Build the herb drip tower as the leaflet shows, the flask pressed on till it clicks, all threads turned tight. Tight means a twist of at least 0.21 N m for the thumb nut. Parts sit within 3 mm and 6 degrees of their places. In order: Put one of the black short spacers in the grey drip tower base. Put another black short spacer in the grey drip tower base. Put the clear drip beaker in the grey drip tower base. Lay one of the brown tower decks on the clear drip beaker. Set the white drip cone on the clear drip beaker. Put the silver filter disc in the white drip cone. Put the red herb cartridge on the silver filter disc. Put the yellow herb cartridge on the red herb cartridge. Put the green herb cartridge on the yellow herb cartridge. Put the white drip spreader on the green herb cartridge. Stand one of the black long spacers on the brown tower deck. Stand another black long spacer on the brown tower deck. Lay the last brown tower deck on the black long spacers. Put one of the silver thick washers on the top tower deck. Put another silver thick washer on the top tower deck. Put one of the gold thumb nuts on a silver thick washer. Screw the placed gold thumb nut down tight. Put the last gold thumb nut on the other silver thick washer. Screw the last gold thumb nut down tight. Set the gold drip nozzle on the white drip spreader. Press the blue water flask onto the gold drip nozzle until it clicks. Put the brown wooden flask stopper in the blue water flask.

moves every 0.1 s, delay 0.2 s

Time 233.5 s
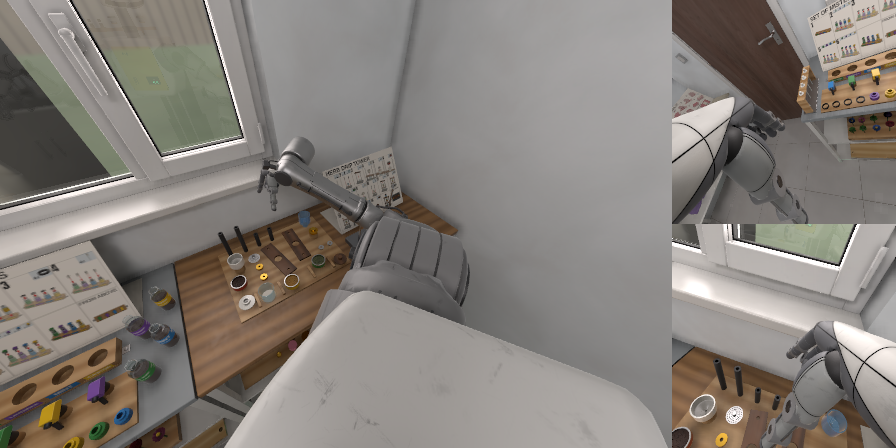C544 R442615403466591478445500584065t509495634i516606636m507547580r489543572e544610357 L360599151500600500591500459104t509510633i525388635m506387635r489387631e439603101 E434544

R502537496t502510500i500491500
R503550496t502510500i500490500
R501553499t502510500i500490499
R498553503t502510500i500491499
R493550511t502510500i500491500
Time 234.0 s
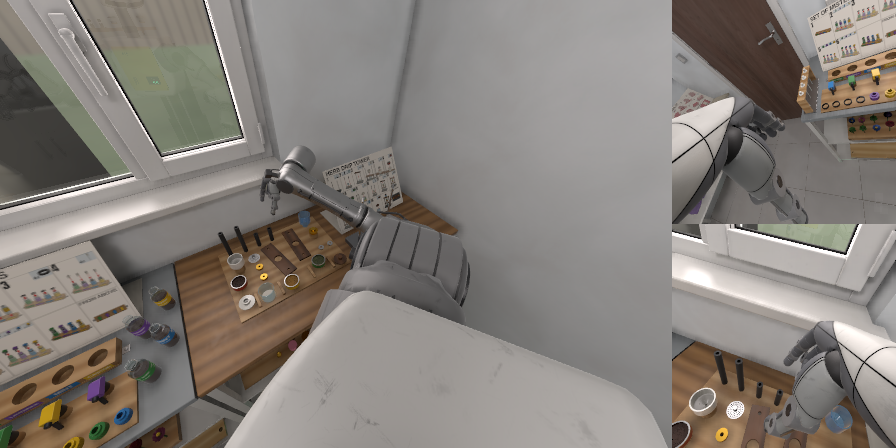C544 R442632402467591477444501583041t512511634i516590635m507547580r489543572e545617351 L360599151500600500591500459104t509510633i525388635m506387635r489387631e439603101 E434544

R486545521t502509500i500490500
R481538529t501507500i500491500
R479532531t501506500i500495500
R481525528t500501500i500497500
R486517522t501502500
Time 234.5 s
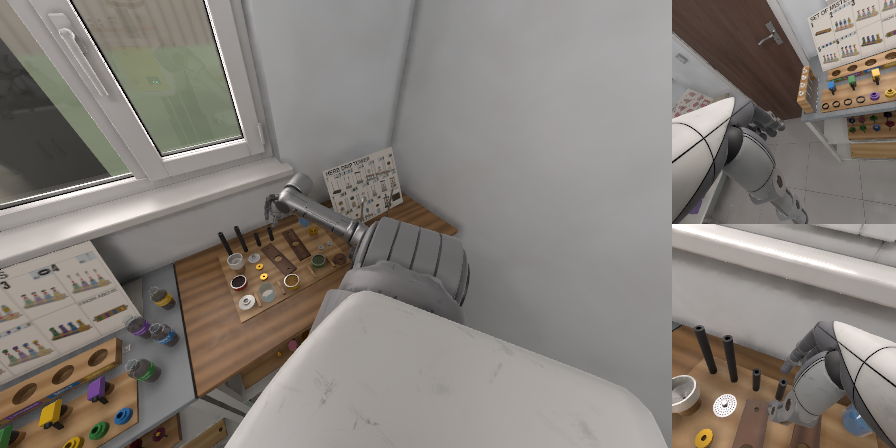C544 R436653412467591476444501583022t514524634i516577635m507547580r489543572e535621350 L360599151500600500591500459104t509510633i525388635m506387635r489387631e439603101 E434544

R492510514t500505499i500493499m500500499r500500499
R497503507t500499500i499500500m500501500
Rt500501500i500499500
Rt500499501i500502501m500500501
Ri500501500
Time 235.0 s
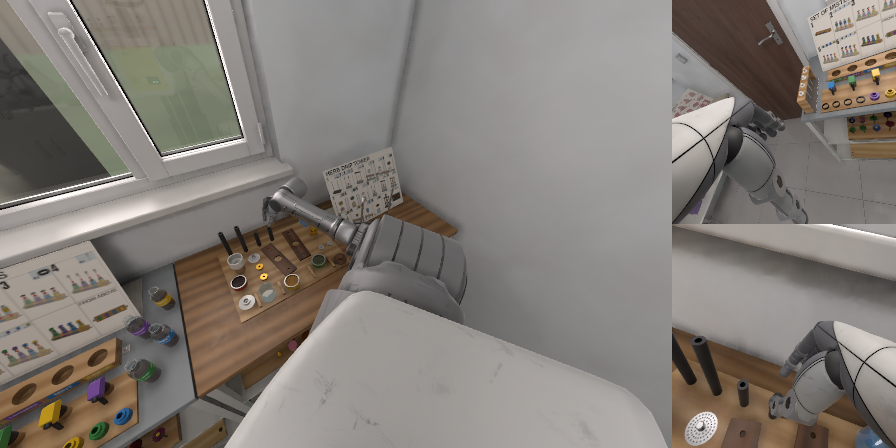C544 R431660420466591477444501583018t515526634i516574635m507547580r489543571e528620351 L360599151500600500591500459104t509510633i525388635m506387635r489387631e439603101 E434544

hold
hold
R500498500
hold
hold
hold
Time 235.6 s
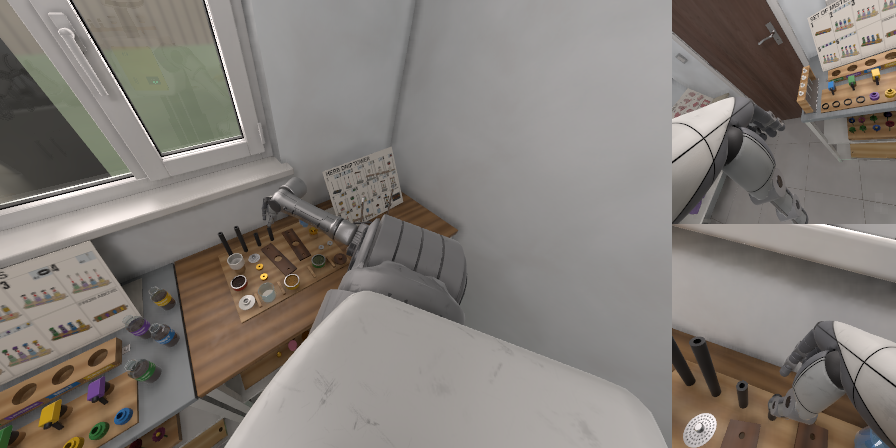C544 R431660420466591477445500583018t515527634i517575635m507547581r489543571e528620351 L360599151500600500591500459104t509510633i525388635m506387635r489387631e439603101 E434544

R501508500
R502517500
R502522500
R502520500
R501517500
R501514500t501503500i500499500
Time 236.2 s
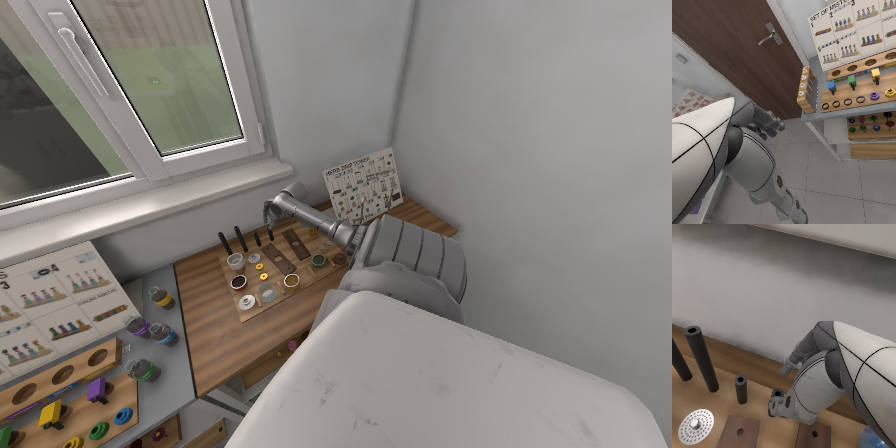C544 R431668420466591477444500583018t515527634i517575635m507547581r489543571e526621350 L360599151500600500591500459104t509510633i525388635m506387635r489387631e439603101 E434544

R501509500t501506500i500496500
Rt501506500
Rt501505500i500496500
Rt501505500i500496500
R501500499t501505500i500496500
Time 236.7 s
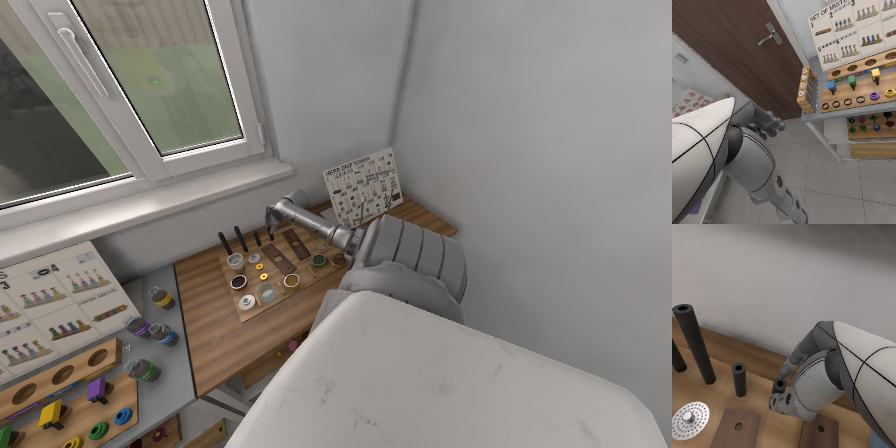C544 R431672420466591477445500583010t516533634i517571635m507547580r489543571e525622349 L360599151500600500591500459104t509510633i525388635m506387635r489387631e439603101 E434544

Rt501505500i500496500
Rt500500499i500498500
R500499500t501507498i501493498m500500499
Rt501514495i502486495m500500496r500500497
Rt502520493i503481493
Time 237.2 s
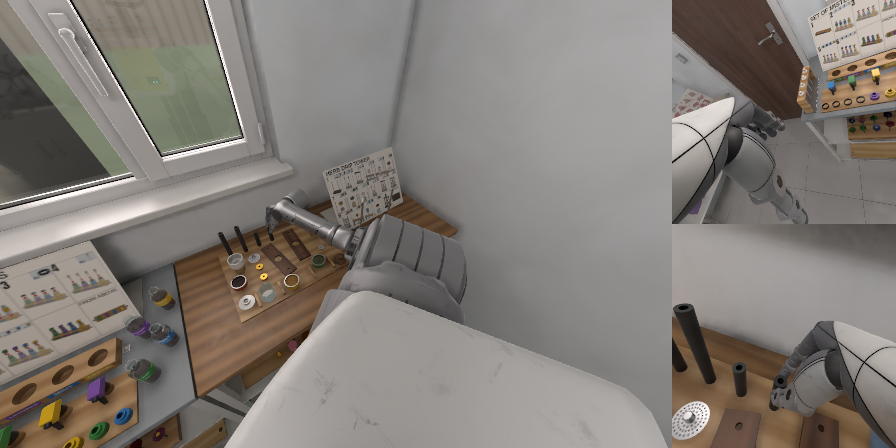C544 R431672420466591477445500583004t516536634i517567635m507547580r489543571e525622349 L360599151500600500591500459104t509510633i525388635m506387635r489387631e439603101 E434544

Rt502520493i503483494m500500496r500500497
Rt502519493i503483494m500500497r500500497
Rt502519493m500500497r500500497
Rt501518494m500500497r500501497
R501498500t501518494m500500497r500501497
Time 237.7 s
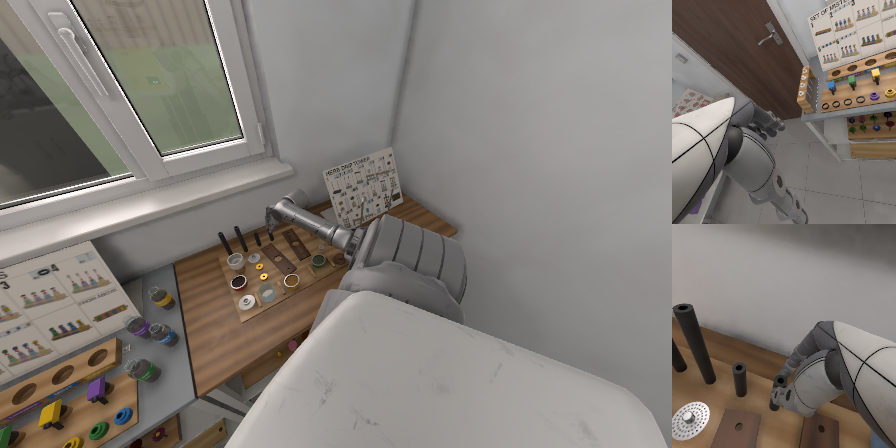C544 R431672420466591477445500583002t517538634i517566635m507547574r489543566e525622349 L360599151500600500591500459104t509510633i525388635m506387635r489387631e439603101 E434544

R501490500t501518494m500500497r500501497
R501481500t501519493m500500497r500501497
R502475500t501518493m500500497
R506473500t501518494m500501498r500501499
R518470501t501518494m500501498r500502499
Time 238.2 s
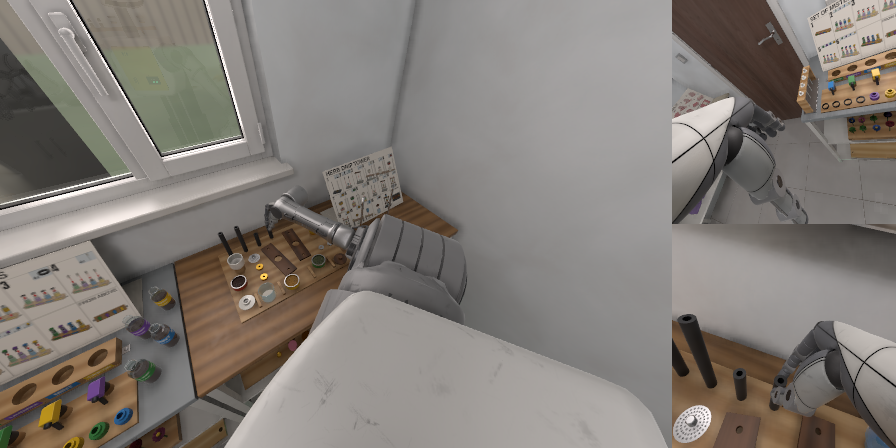C544 R431665420466591478445500583002t517538634i517566635m507547569r489545561e527621350 L360599151500600500591500459104t509510633i525388635m506387635r489387631e439603101 E434544

R531468502t501518494m500501499
R543466504t501518493
R549467504t501518493
R551468504t501518493
R551469505t501518494
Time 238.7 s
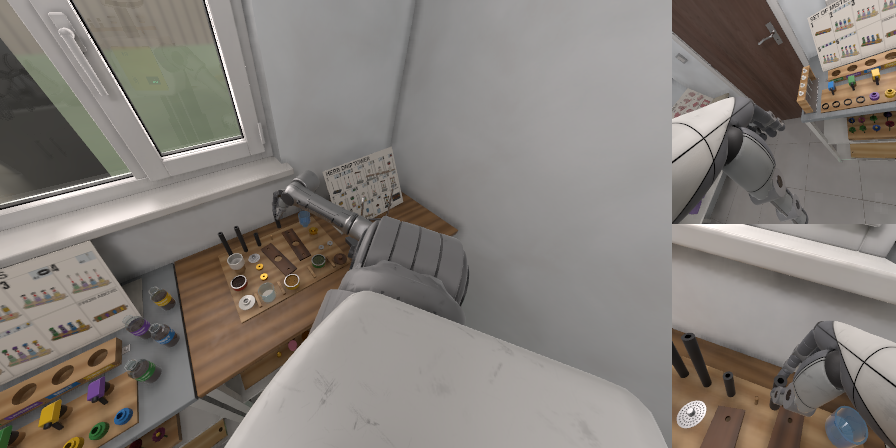C544 R447651422466592478445500584003t517538634i517566635m507549568r489547560e543616352 L360599151500600500591500459104t509510633i525388635m506387635r489387631e439603101 E434544

R551470505t501518494
R552470505t501518494
R552470504t502518493
R552470504t502518493
R553470505t502518493
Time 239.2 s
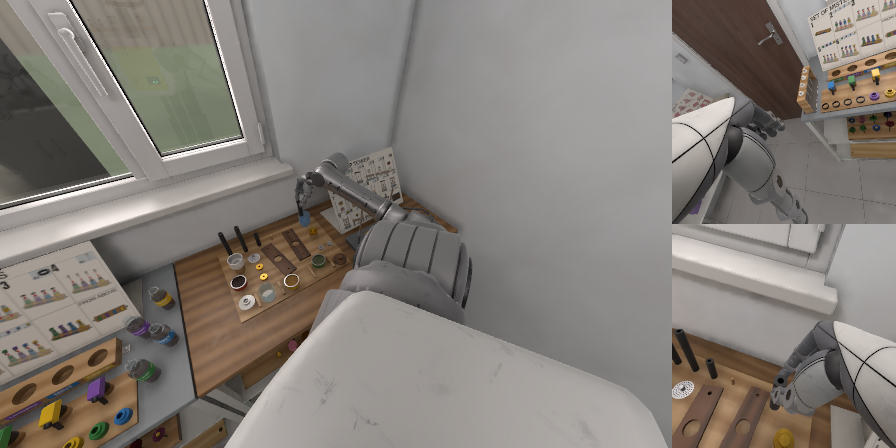C544 R475634424466591478445500583003t517538634i517566635m507549568r489547560e564606351 L360599151500600500591500459104t509510633i525388635m506387635r489387631e439603101 E434544

R553470505t502518494
R552470505t502518494
R552471504t502518494
R553471504t502518494
R553470504t502518493
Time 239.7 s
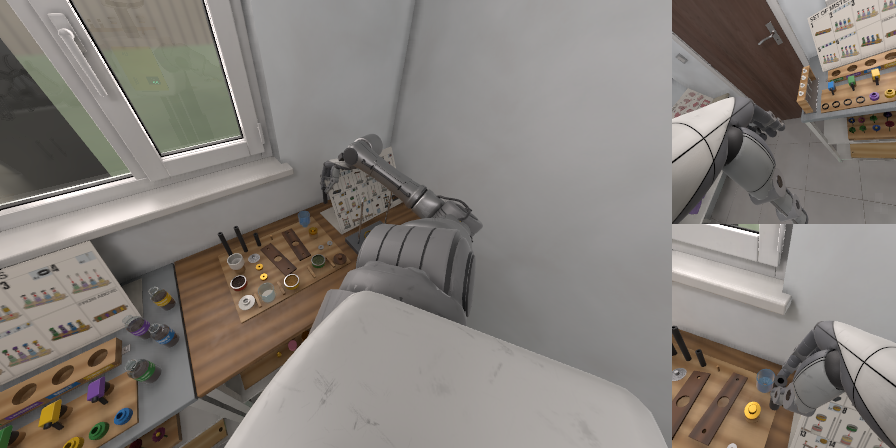C544 R498621427466591478445500583003t517538634i517566635m507549568r489547560e580596347 L360599151500600500591500459104t509510633i525388635m506387635r489387631e439603101 E434544

R552470505t502518493
R553471505t502518493
R554473505t502518494
R555475505t502518494
R556476505t502518494
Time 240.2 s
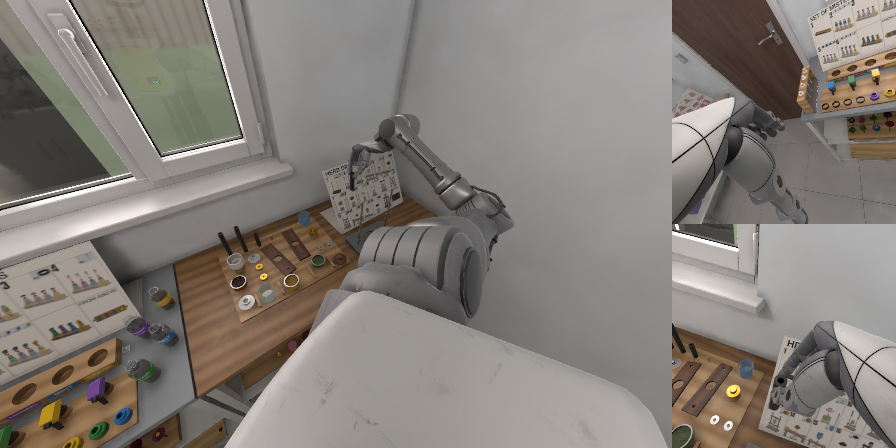C544 R527605430466591478445500583003t517538634i517566635m507549568r489547560e590587343 L360599151500600500591500459104t509510633i525388635m506387635r489387631e438603101 E434544

R556478504t502518494
R554480504t502518493
R550483504t502518493
R540487503t502518493
R529491502t502518494
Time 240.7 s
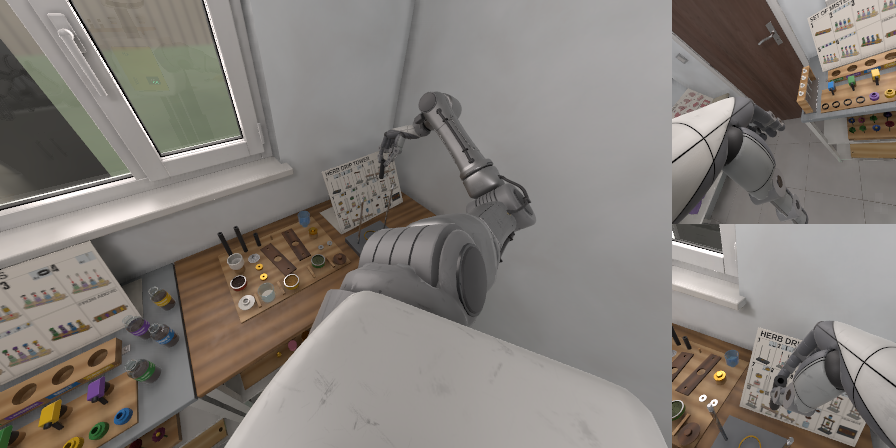C544 R551596432466591478445500583003t517538634i517566635m507549568r489547560e595579342 L360599151500600500591500459104t509510633i525388635m506387635r489387631e438603101 E434544

R516495501t502518494
Rt502518494
Rt502518493
Rt502518493
Rt502518493
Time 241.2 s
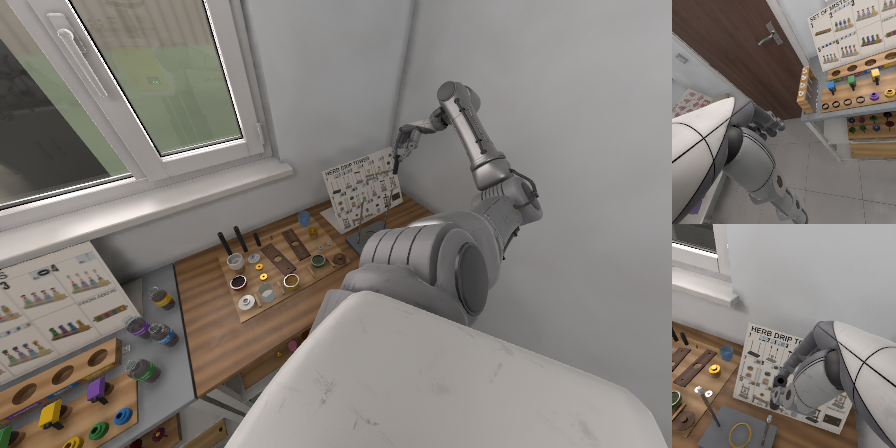C544 R559594433466591477445500583003t517538634i517566635m507549568r489547560e596577342 L360599151500600500591500459104t509510633i525388635m506387635r489387631e438603101 E434544

Rt502518494
R501499498t502518494
Rt502518494
Rt502518494
Rt502518493
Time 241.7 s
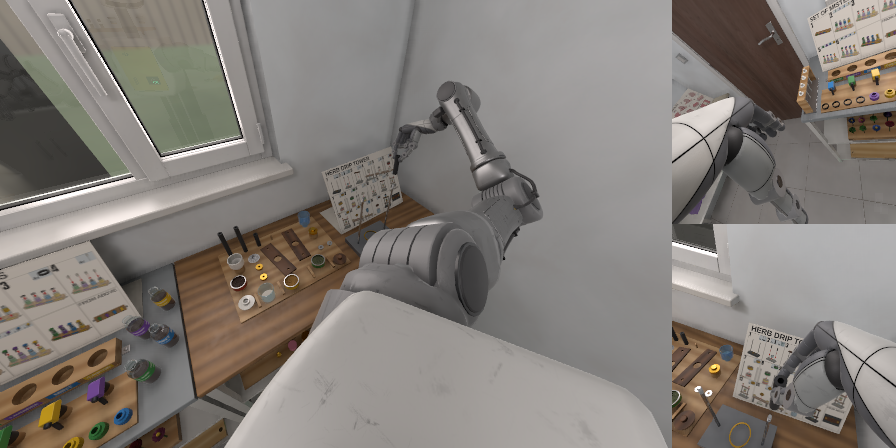C544 R559594433466591477445500583003t517538634i517566635m507549568r489547560e596577342 L360599151500600500591500459104t509510633i525388635m506387635r489387631e438603101 E434544

Rt502518493
Rt502518493
R501504498t502518494
R502512496501500501500t502518494
R502519495501500502500t502518494
R502521496501500503500t502518493
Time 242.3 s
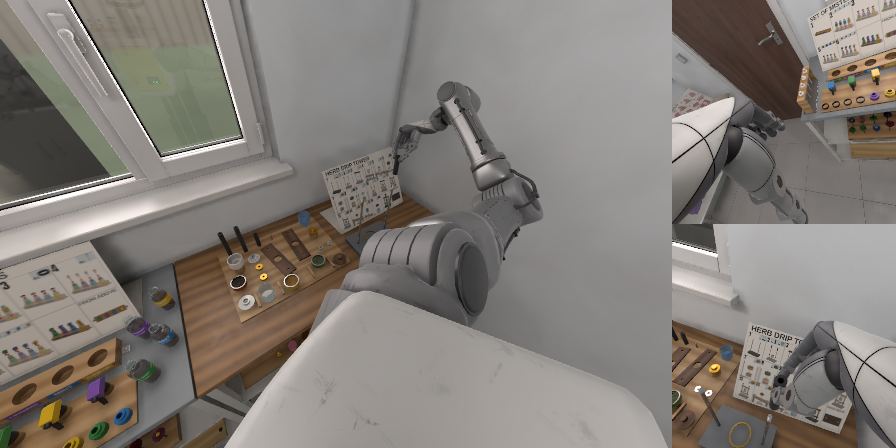C544 R559596432466591478445500583003t517538634i517566635m507549568r489547560e596578341 L360599151500600500591500459104t509510633i525388635m506387635r489387631e438603101 E434544

R502518497t502518493
R502512498t502518493
R501508498t502518494
R501507498t502518494
R500505499t502518494
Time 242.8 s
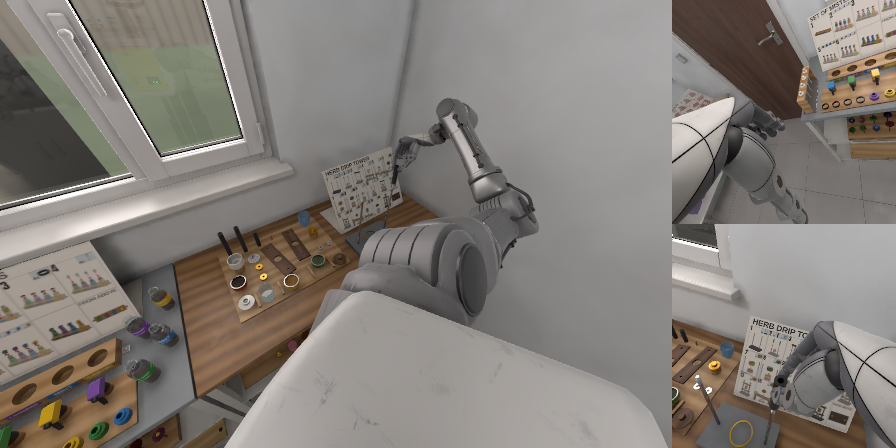C544 R560605431464591478445498583003t517538634i517566635m507549568r489547560e595584338 L360599151500600500591500459104t509510633i525388635m506387635r489387631e438603101 E434544

Rt502518494
R500499499t502518493
Rt502518493
Rt502518493
R501505499t502518494
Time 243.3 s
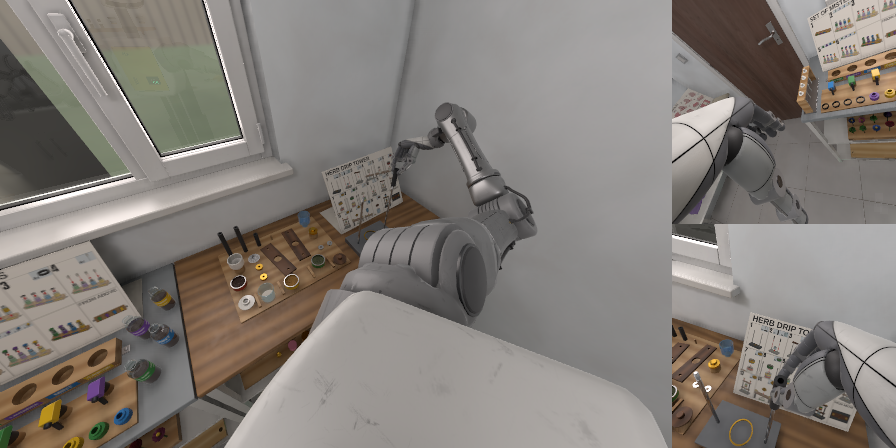C544 R560606431464591478445498583003t517538634i517566635m507549568r489547560e595585338 L360599151500600500591500459104t509510633i525388635m506387635r489387631e438603101 E434544

R501515499t502518494
R500527499t502518494
R500536499t502518493
R500542499t502518493
R501544499t502518493
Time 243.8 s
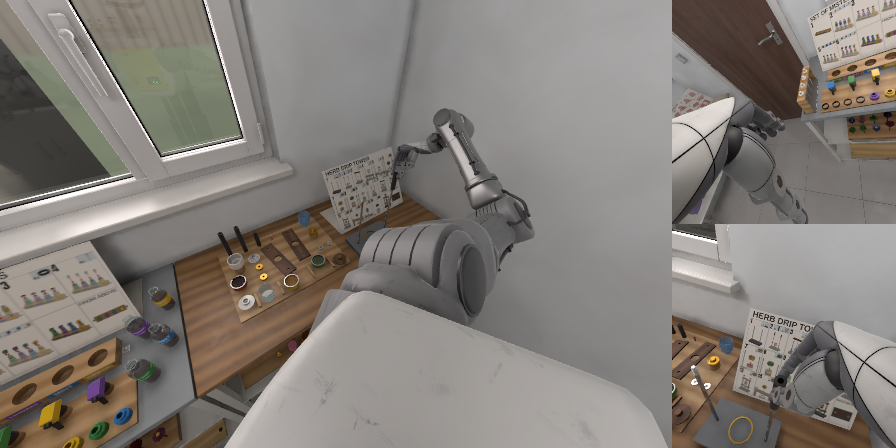C544 R560614431464591478445498583003t517538634i517566635m507549568r489547560e594589337 L360599151500600500591500459104t509510633i525388635m506387635r489387631e438603101 E434544

R501544499t502518494
R500544499t502518494
R500544499t502518494
R500543499t502518494
R500543499t502518493
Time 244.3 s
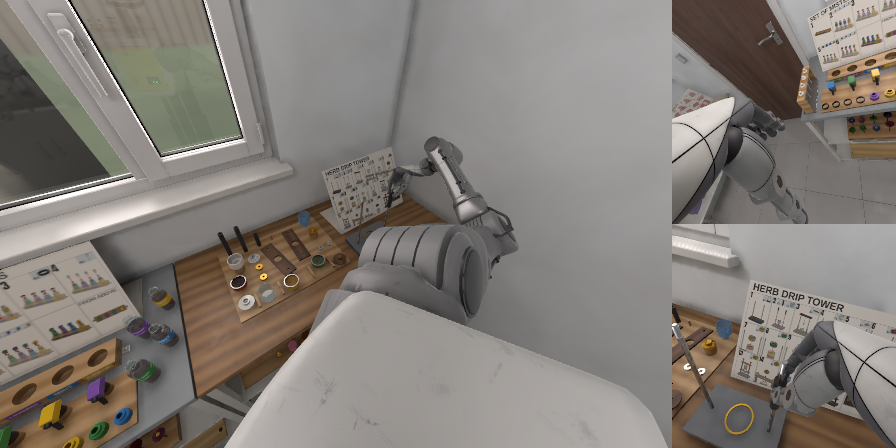C544 R560637431463590478444498583003t517538634i517566635m507549568r489547560e589599336 L360599151500600500591500459104t509510633i525388635m506387635r489387631e438603101 E434544

R501544499t502518493
R501541499t502518493
R500538499t502518494
R500530499t502518494
R500522499t502518494
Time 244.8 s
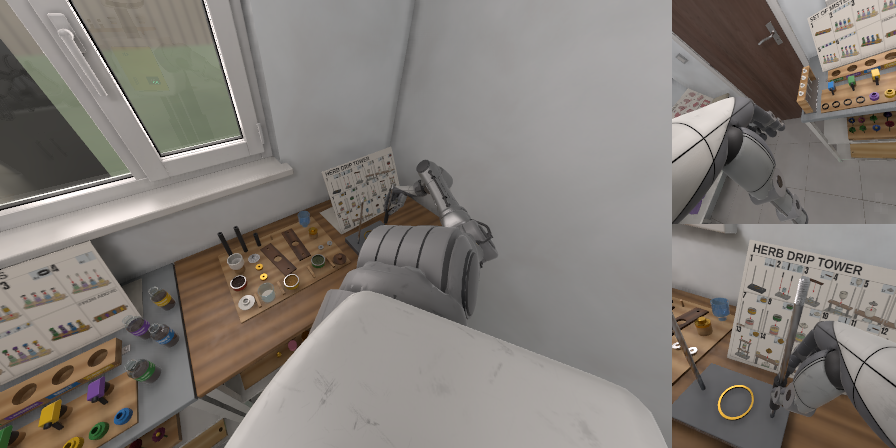C544 R560660431463590478444498583003t517538634i517566635m507549568r489547560e581606338 L360599151500600500591500459104t509510633i525388635m506387635r489387631e438603101 E434544

R501512499t502518494
R501505499t502518493
Rt502518493
Rt502518493
Rt502518494
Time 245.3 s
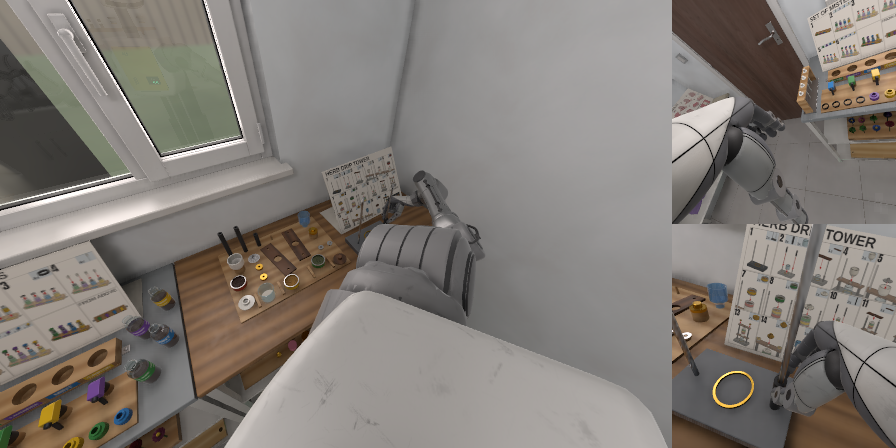C544 R560668431464591478445498583003t517538634i517566635m507549568r489547560e579607339 L360599151500600500591500459104t509510633i525388635m506387635r489387631e438603101 E434544

Rt501509497i501491497
Rt500500501i500499500
Rt500499500i500501500
hold
R500499499t500500499i500501500
Ri500501500
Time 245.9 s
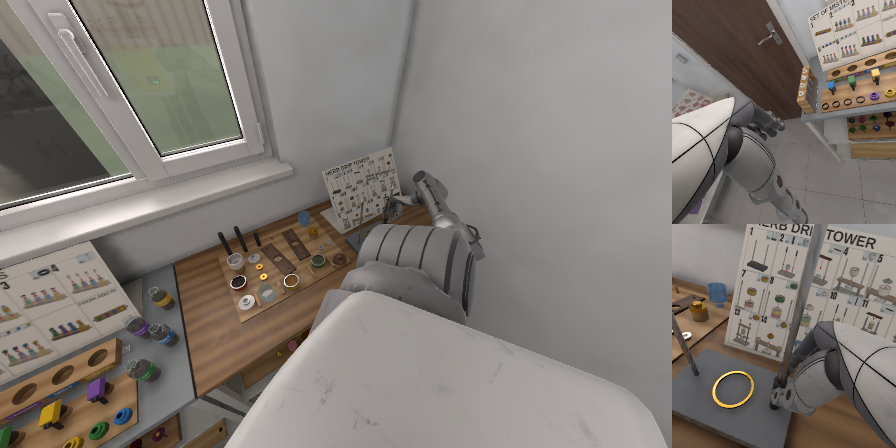C544 R560668431464591478445498583006t516536634i517568635m507549568r489547560e579607339 L360599151500600500591500459104t509510633i525388635m506387635r489387631e438603101 E434544

Rt499495500i500505500m500500501
Rt499490500i500507500m500500502r500498505
Rt499492500m500498508r500499505
Ri499502500m500498508r500499506
Rm500499508r500499505
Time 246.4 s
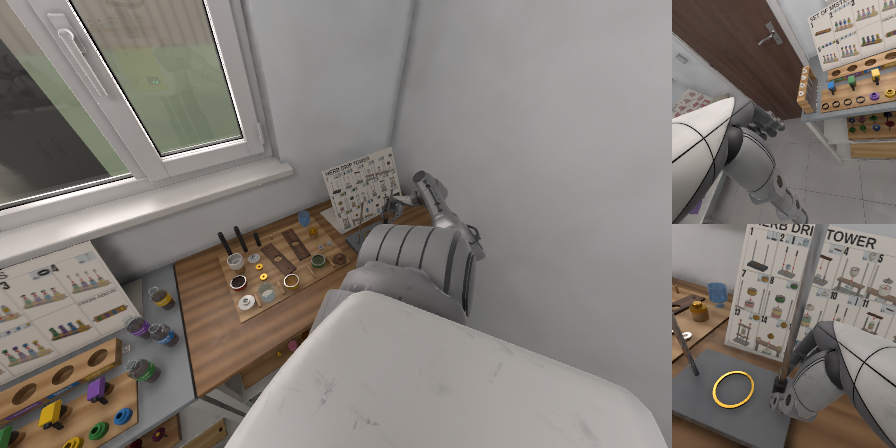C544 R560668431464591478445498583017t515528634i517575635m507548571r489546564e579607339 L360599151500600500591500459104t509510633i525388635m506387635r489387631e438603101 E434544

Rr500499505
Rr500498504
Rm499501502
hold
hold
R501493499
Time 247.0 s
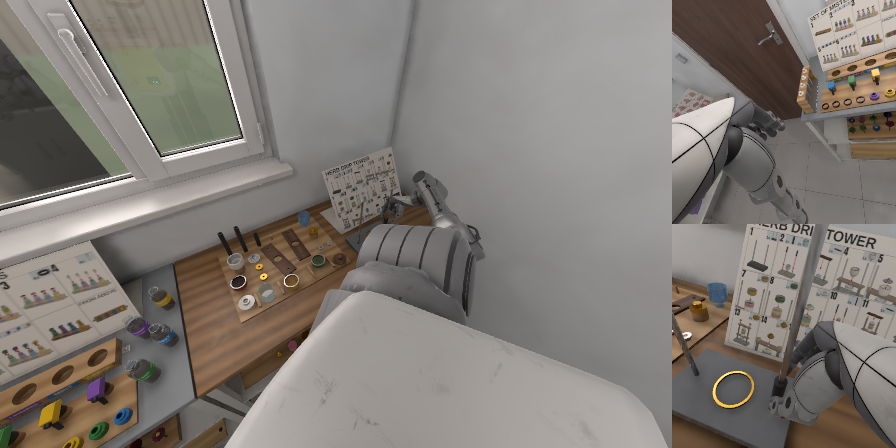C544 R560668431464591478445498583018t515527634i516575635m507547580r489543571e579607339 L360599151500600500591500459104t509510633i525388635m506387635r489387631e438603101 E434544

R501482499
R501469499
R500458499
R500451499
R500448499
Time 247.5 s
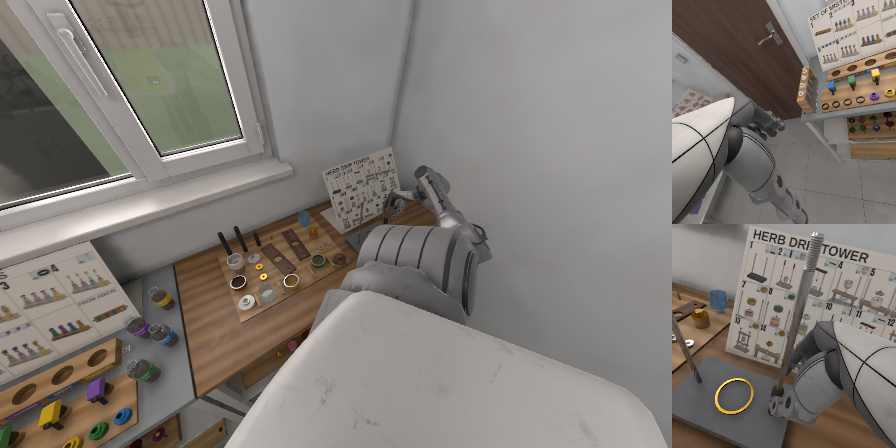C544 R560655431464591479445498583018t515527634i516575635m506547580r489543571e583605336 L360599151500600500591500459104t509510633i525388635m506387635r489387631e438603101 E434544

R500448499
R500449499
R501449499
R501448500
R495453499
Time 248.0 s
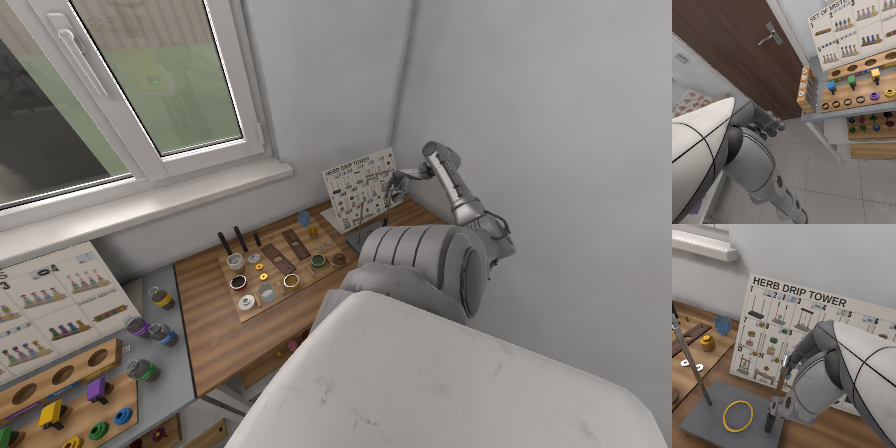C544 R560631431464591479445498583018t515527634i516575635m506547580r489543571e591596336 L360599151500600500591500459104t509510633i525388635m506387635r489387631e438603101 E434544

R485460497500499501500
R470471495
R455481493500498500500
R446491492e495503504
R443499492500497500500
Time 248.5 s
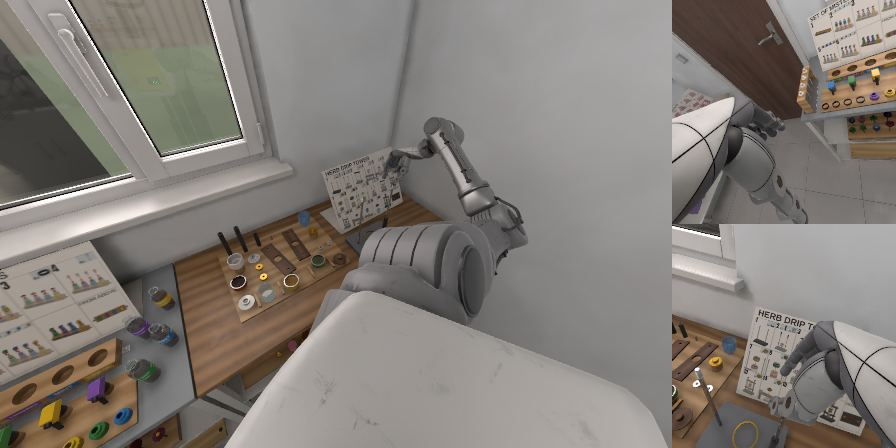C544 R549613430464591479444497583018t515527634i516575635m506547580r489543571e593591337 L360599151500600500591500459104t509510633i525388635m506387635r489387631e438603101 E434544

R443507492500496501500
R444514492500496501500
R445519492500496501500
R447523492500495500500
R449525492500494500500
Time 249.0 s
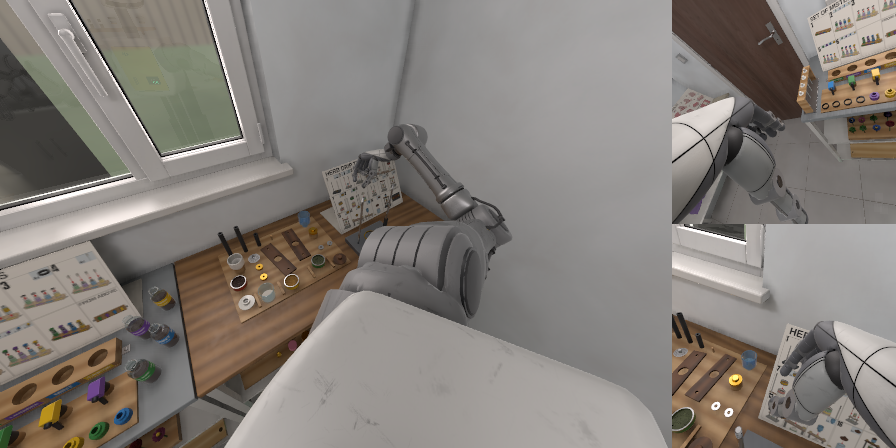C544 R520618426466591476439498579018t515527634i516575635m506547580r489543571e586596341 L360599151500600500591500459104t509510633i525388635m506387635r489387631e438603101 E434544

R449526492500495500500
R449527492500495500500
R450526492500495500500
R450526493500495500500
R449527493501495500500
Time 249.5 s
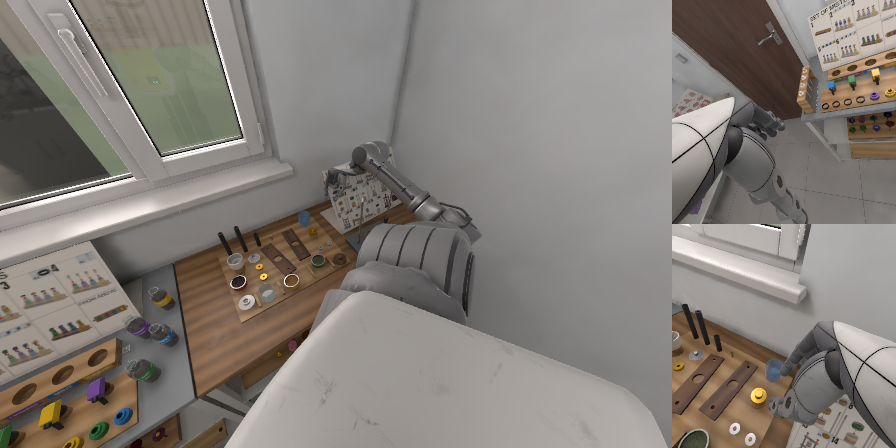C544 R493632422470591472431499572018t515527634i516575635m506547580r489543571e574603347 L360599151500600500591500459104t509510633i525388635m506387635r489387631e439603101 E434544

R449527492501495500500
R450527492501495500500
R450526493500495500500
R449526493500496500500
R447523492501496500500
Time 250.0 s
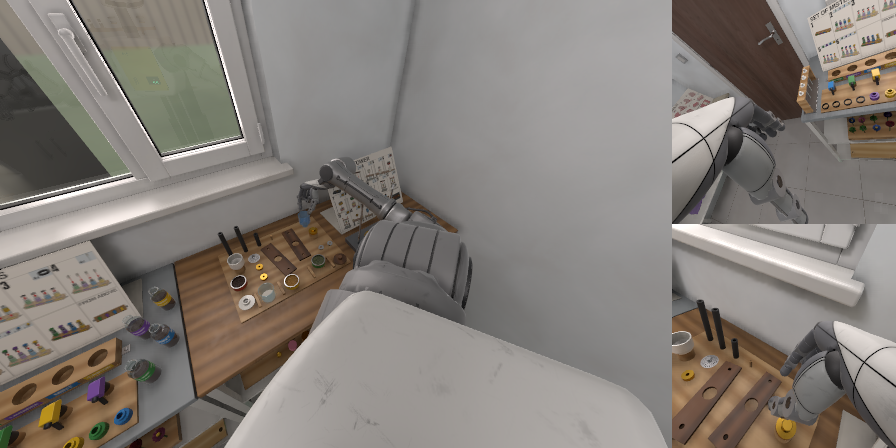C544 R464647418473591468424500565018t515527634i516575635m506547580r489543571e557610352 L360599151500600500591500459104t509510633i525388635m506387635r489387631e439603101 E434544

R446521492501497500500
R446517492501497500500
R445515492
R446512492501499500500
R448509492501499500500
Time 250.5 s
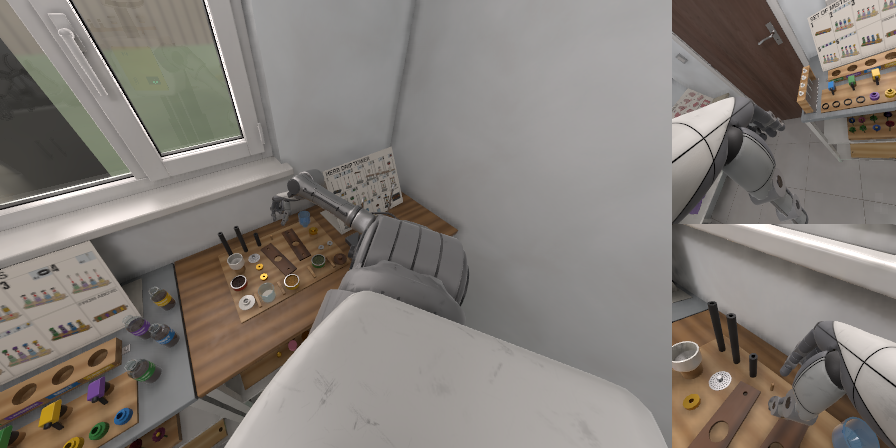C544 R436657414475591467420500561018t515527634i516575635m506547580r489543571e535615355 L360599151500600500591500459104t509510633i525388635m506387635r489387631e439603101 E434544

R456506494
R466503495
R480501497500500501500
R492500498
hold
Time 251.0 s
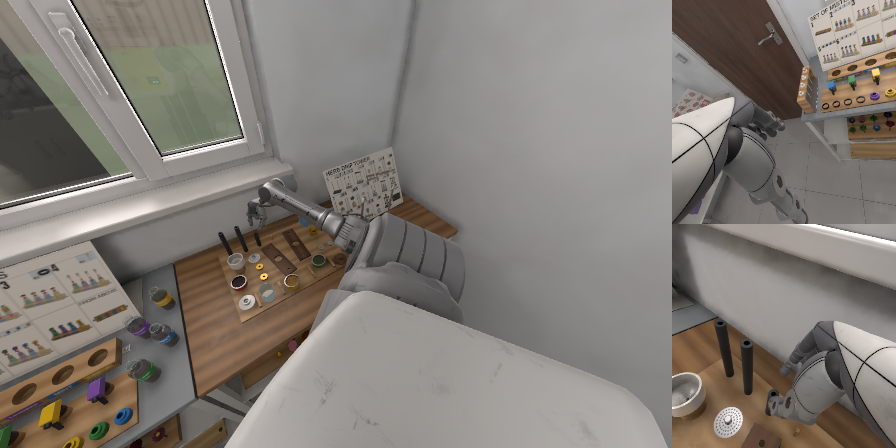C544 R419660412476591467420500560018t515527634i516575635m506547580r489543571e517616356 L360599151500600500591500459104t509510633i525388635m506387635r489387631e440603101 E434544

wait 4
R501499500
hold
R501499500
hold
R501499500
R501501500
R502509500
R502517500
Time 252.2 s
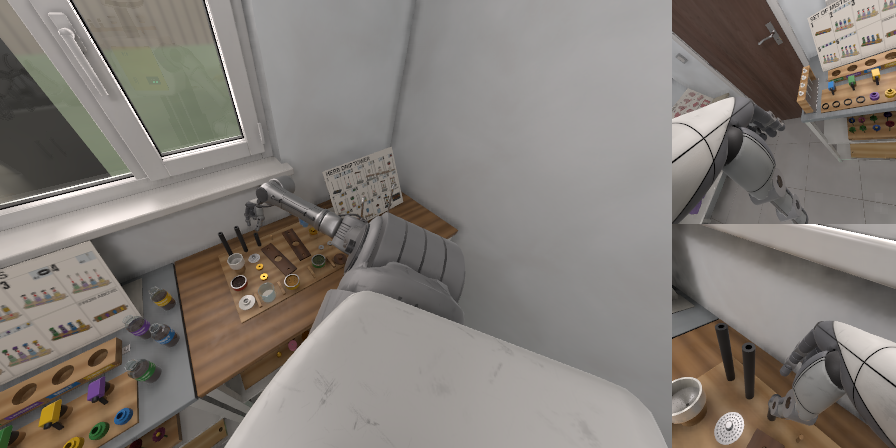C544 R418660412475591467420500560018t515527634i516575635m506547580r489543571e517616355 L360599151500600500591500459104t509510633i525388635m506387635r489387631e439603101 E434544

R502521500
R501520500
R501518499
R501515499t500501500i500499500
R501509499t501504500i500496500
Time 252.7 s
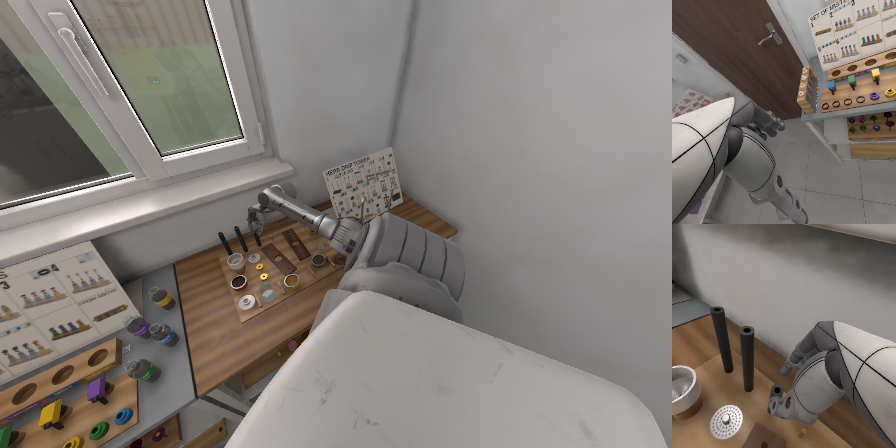C544 R419669412475591467420500560018t515527634i516575635m506547580r489543571e514617354 L360599151500600500591500459104t509510633i525388635m506387635r489387631e439603101 E434544

R501504500
Rt501503500i500496500
Rt501503500i500496500
Ri500496500
Rt500503500i500495500
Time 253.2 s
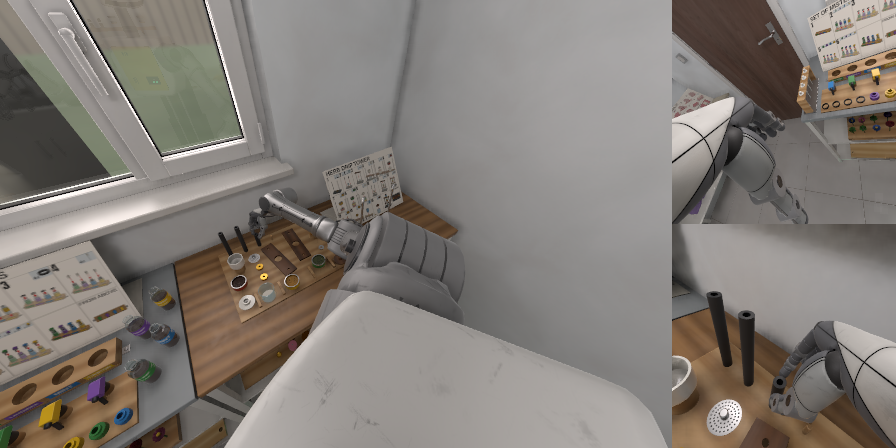C544 R419673412475591467420500560011t515532634i517571635m506547580r489543571e514618353 L360599151500600500591500459104t509510633i525388635m506387635r489387631e439603101 E434544

Rt500503500i500495500
Rt500503500i500495500
Rt500503500i500495500
Rt500503499i501496498
Rt501510497i502489496m500500497r500501497
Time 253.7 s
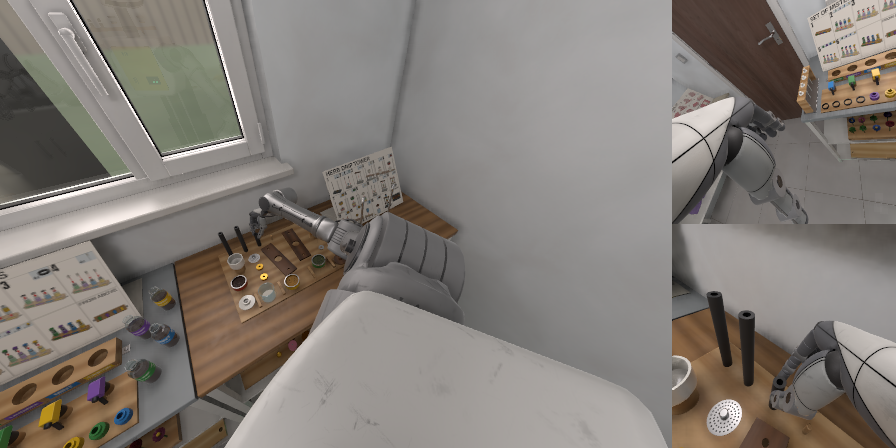C544 R419673412475591467420500560005t516535634i517565636m506547580r489543571e514618353 L360599151500600500591500459104t509510633i525388635m506387635r489387631e439603101 E434544

Rt502518494i503483493r500500497
Rt502519493i503483493m500500497r500500497
Rt502519493i503482493m500500497r500500497
R501497499t502519494m500500497r500500497
R501490499t502518494m500500497r500501497
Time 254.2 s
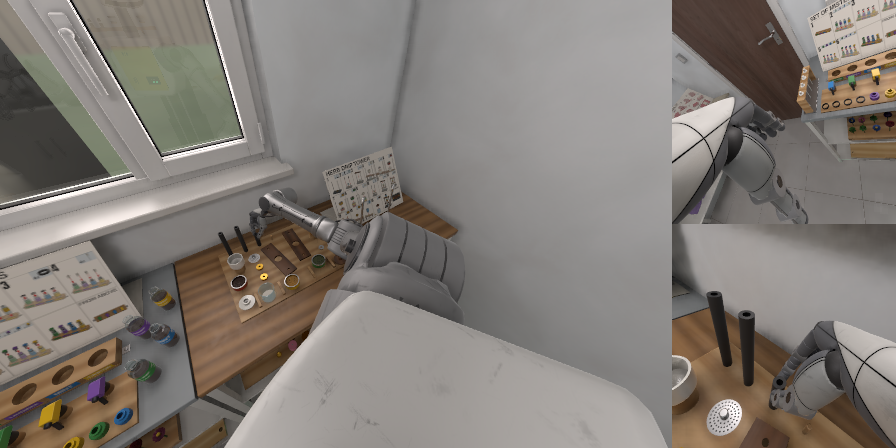C544 R419673412475591467420500560003t516536633i518563635m506548577r489543568e514618353 L360599151500600500591500459104t509510633i525388635m506387635r489387631e439603101 E434544

R501482500t502519494m500500497r500501497
R502476500t502519494m500500497r500501497
R506474500t502519494m500500497r500501497
R520477499t502518493m500500497
R536480499500501500500t502518493m500500497r500501498
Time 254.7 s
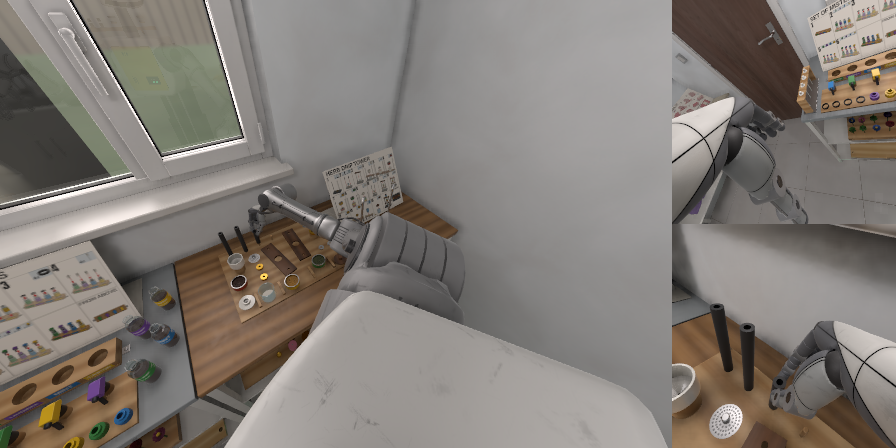C544 R419666412476591467420500560003t516536634i517563635m507548572r489545563e517617354 L360599151500600500591500459104t509510633i525388635m506387635r489387631e440603101 E434544

R549482499500502500500t502518493m500500497r500501499e543502496
R553480499500503500500t502518494m500501498
R554477499499503500500t502518494
R552474499499503500500t502518494
R550471499499504500500t502518494
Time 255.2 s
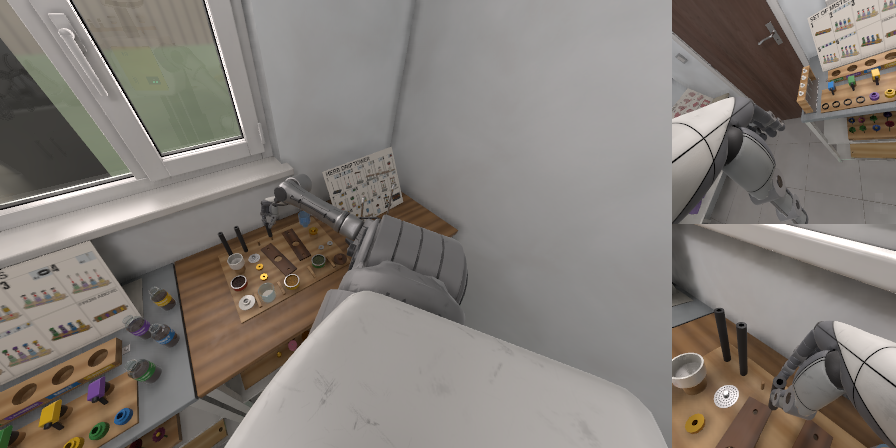C544 R439655412474592469422499563004t516536633i517563635m507549568r489546560e539617352 L360599151500600500591500459104t509510633i525388635m506387635r489387631e439603101 E434544

R549468499499504500500t502518494
R549466499499504500500t502518494
R548465499499505500500t502519494
R548465499499505500500t502519494
R547465499499504500500t502518494
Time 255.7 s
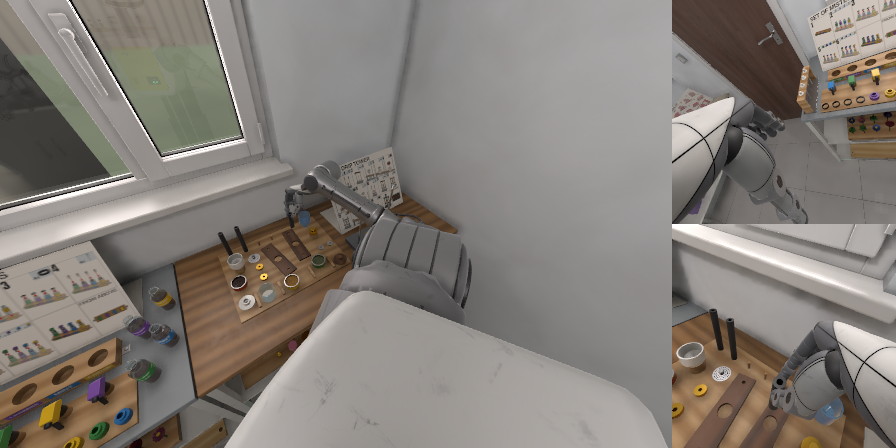C544 R466638412471591471428499569004t516536633i517563635m507549568r489546560e561611349 L360599151500600500591500459104t509510633i525388635m506387635r489387631e439603101 E434544

R547466499499504500500t502518494e531486491
R547465499499504500500t502518493
R548465499499504500500t502519493
R548465499499504500500t502518494
R547465499499504500500t502518494
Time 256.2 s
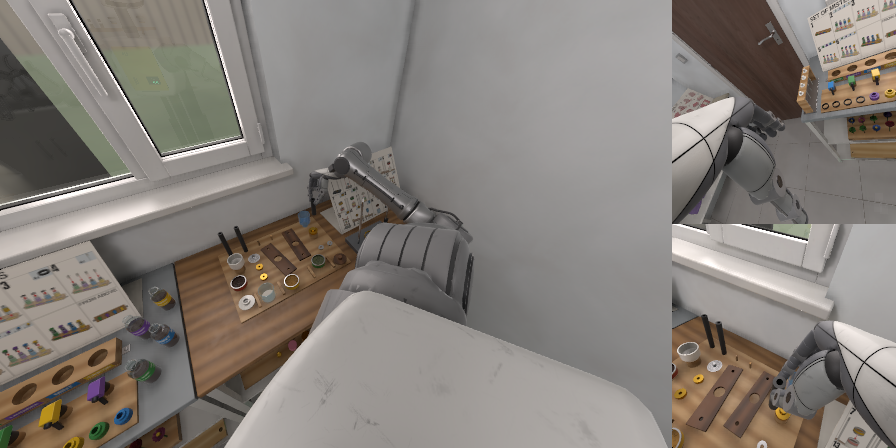C544 R487622411469591473433499575004t516536633i517563635m507549568r489546560e578603344 L360599151500600500591500459104t509510633i525388635m506387635r489387631e439603101 E434544

R547465499499504500500t502518494
R547465499499504500500t502518494
R548466499499505500500t502518494
R547468499500504500500t502518494
R543471499500504500500t502519494
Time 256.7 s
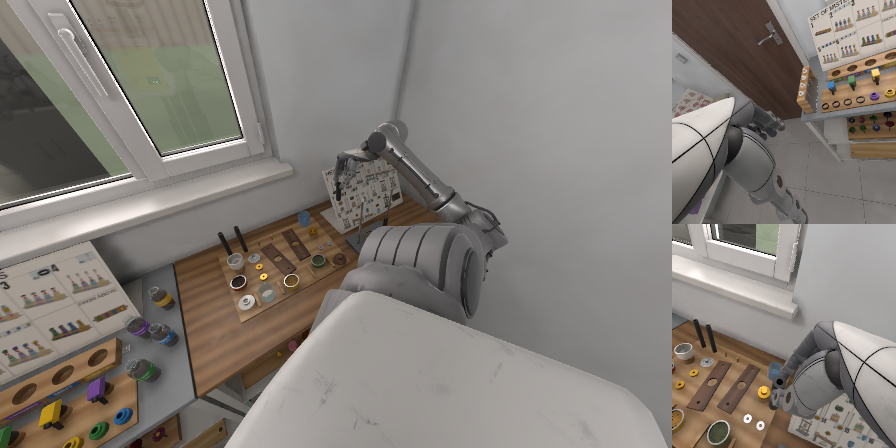C544 R511605411467591475439499579004t516536634i517563635m507549568r489546560e590595338 L360599151500600500591500459104t509510633i525388635m506387635r489387631e438603101 E434544

R535480500499504500500t502519494
R526488500499503499500t502519494
R514495499t502518493
Rt502518493
Rt502518493
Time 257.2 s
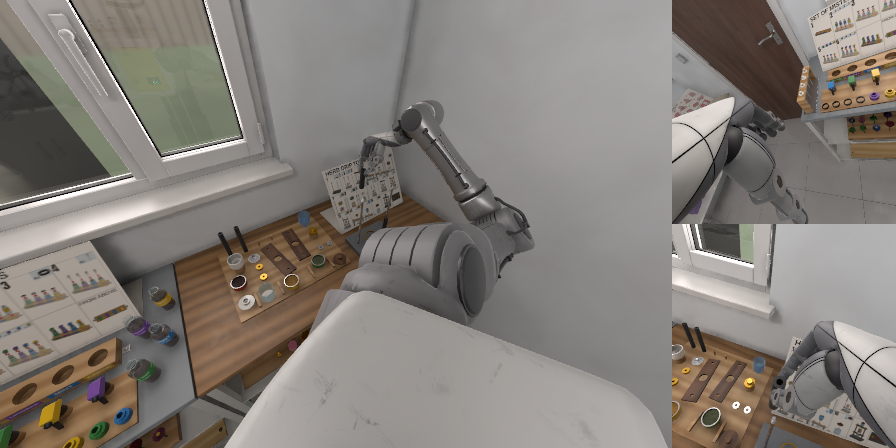C544 R528594411466591478445500583004t516536634i517563635m507549568r489546560e596591334 L360599151500600500591500459104t509510633i525388635m506387635r489387631e438603101 E434544

Rt502518494
R501501500t502518494
R501508500t502518494
R501517499t502518494
R501521499500500501500t502519494
